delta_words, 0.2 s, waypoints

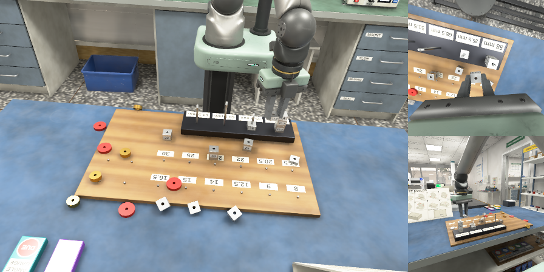R 202 459 636, -1 100 1, 97 1 25, 23. Base. Camera 579, 3 65 76, 100 -5 0

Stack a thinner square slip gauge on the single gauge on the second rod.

R left 29 up 8 away 26 cw 12 tipleft 1 close 23
